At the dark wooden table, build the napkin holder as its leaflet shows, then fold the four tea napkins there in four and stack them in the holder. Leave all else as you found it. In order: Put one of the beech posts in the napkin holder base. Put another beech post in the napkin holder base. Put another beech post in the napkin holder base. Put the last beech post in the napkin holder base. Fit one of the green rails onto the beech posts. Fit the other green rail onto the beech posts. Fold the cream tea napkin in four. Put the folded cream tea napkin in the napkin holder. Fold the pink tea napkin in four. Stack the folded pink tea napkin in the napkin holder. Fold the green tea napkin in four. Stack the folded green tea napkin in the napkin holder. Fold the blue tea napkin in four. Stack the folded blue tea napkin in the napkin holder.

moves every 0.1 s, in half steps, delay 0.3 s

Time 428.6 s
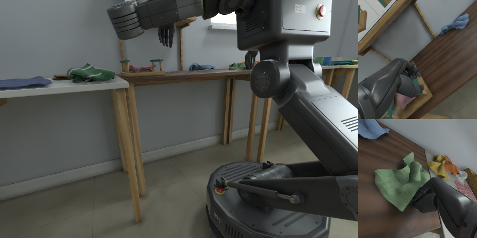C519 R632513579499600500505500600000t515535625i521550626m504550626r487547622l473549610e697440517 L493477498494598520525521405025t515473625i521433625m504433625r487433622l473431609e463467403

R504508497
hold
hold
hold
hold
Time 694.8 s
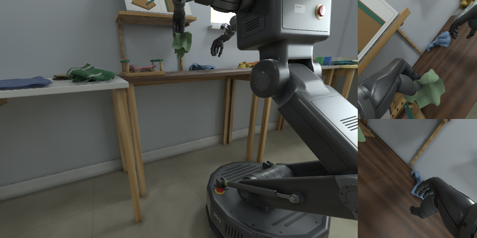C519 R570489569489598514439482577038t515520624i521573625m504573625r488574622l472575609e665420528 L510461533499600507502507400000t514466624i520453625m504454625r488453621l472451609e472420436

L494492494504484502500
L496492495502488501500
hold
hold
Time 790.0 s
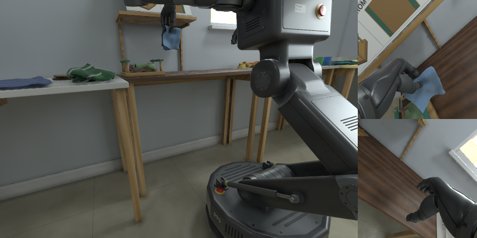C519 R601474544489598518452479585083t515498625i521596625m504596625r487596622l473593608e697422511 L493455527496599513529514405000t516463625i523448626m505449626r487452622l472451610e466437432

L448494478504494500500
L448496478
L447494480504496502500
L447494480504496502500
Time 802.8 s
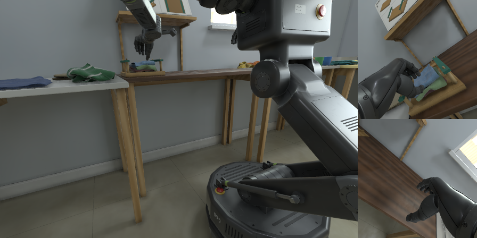C519 R600474544489598519452479585083t515498625i521596625m504596625r487596622l473593608e697422512 L462489486475581553533559426027t515474624i521432625m504432625r488431621l472430609e472442368

L507472492487506495500
L507474492487504495500
L507474492489504496500
L507478495491504495500
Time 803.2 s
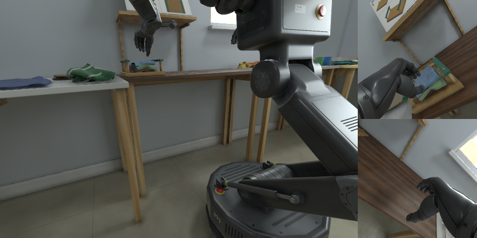C519 R600474544489598519452479585083t515498625i521596625m504596625r487596622l473593608e697422512 L463485484479585548533552421027t515474624i521432625m504432625r488431621l472430609e474438366

L506482497493502496500
hold
L503496499498500499500
hold
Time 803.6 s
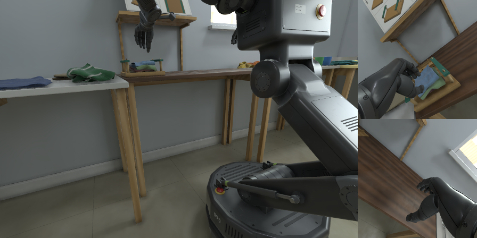C519 R600474544489598519452479585083t515498625i521596625m504596625r487596622l473593608e697422512 L465481483483589542532545417027t515474624i521432625m504432625r488431621l472430609e475434365

hold
L500498500
hold
L504494500498500499500t500506500i500495500m500495500r500495500l500494500
L513488498496500498500t500511500i500489500m500489500r500489500l500489500
L523478496495500497500t500516500i500485500m500485500r500486500l500485500
L533470493492502498500t500517500i500483500m500483500r500484500l501485500e503494495
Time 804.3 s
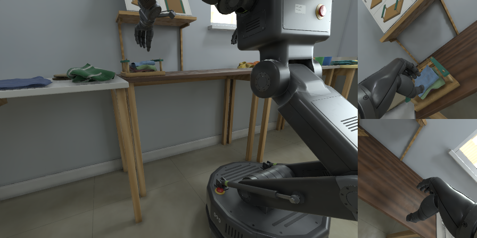C519 R600474544489598519452479585083t515498625i521596625m504596625r487596622l473593608e697422512 L465480482484590541532544416027t515474624i521432625m504432625r488431621l472430609e475433365

L541464492490502497500t500518500i500483500m500483500r500483500l501486498e502494496
L545462493490502497500t500518500i500483500m500483500r500486500l500487496
L546466495489502496500t500517498i500487499m500484499r500484500l499488494
L548466499489502496500t500510498i500491499m500489500l499491495
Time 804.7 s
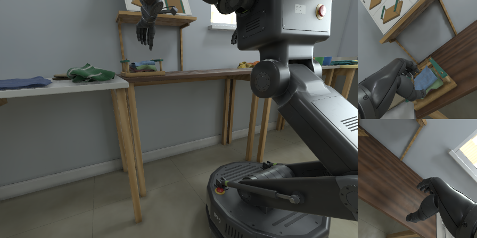C519 R600474544489598519452479585083t515498625i521596625m504596625r487596622l473593608e697422512 L468477482485591538533541415059t515490625i521416626m504416625r487416621l472413609e476432365

L548470504489502494500i500495499r500493500
L551472507491502495500
L550476509490502497500r500499500
L552476510490502497500
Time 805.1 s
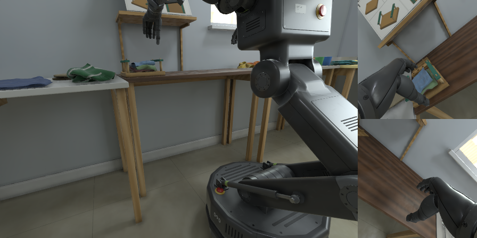C519 R601474544489598519452479585083t515498625i521596625m504596625r487596622l473593608e697422512 L477471480488594532533534412096t515511623i521397625m504395625r487396622l472400604e475432366

L545480509490502497500
L537484507
L525488504496500500500
hold
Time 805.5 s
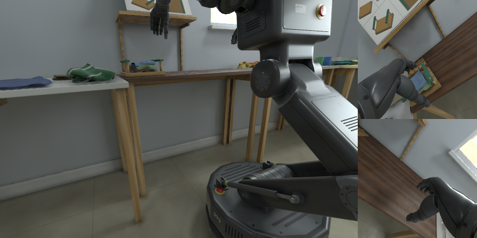C519 R601474544489598519452479585083t515498625i521596625m504596625r487596622l473593608e697422512 L486466482491596526532528410096t515512623i521394624m504393626r487393622l472399604e468442375

L504496500498500499500
hold
hold
hold
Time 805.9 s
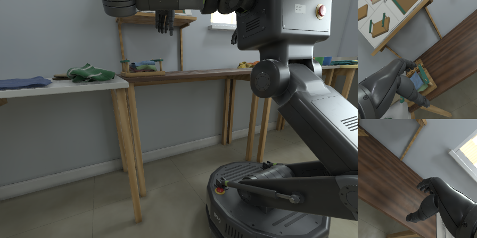C519 R600474544490598518452479585083t515498625i521596625m504596625r487596622l473593608e697422512 L491464483492597523532524409096t515512623i521394624m504393626r487393622l472399604e464455388

hold
hold
hold
hold
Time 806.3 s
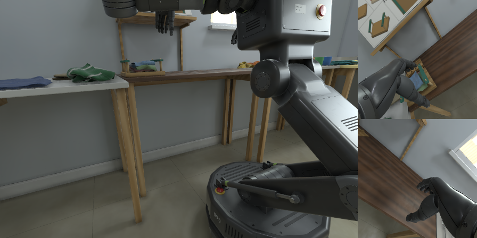C519 R600474544489598519452479585083t515498625i521596625m504596625r487596622l473593608e697422512 L491464483492597523532524408096t515512623i521394624m504393626r487393622l472399604e464455388

hold
hold
hold
hold
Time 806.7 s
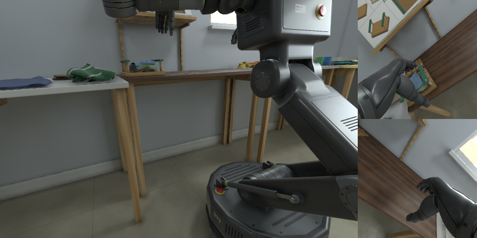C519 R600474544489598518452479585083t515498625i521596625m504596625r487596622l473593608e697422512 L491464483492597523532524408096t515512623i521394624m504393626r487393622l472399604e464455388

hold
hold
hold
hold
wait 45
done
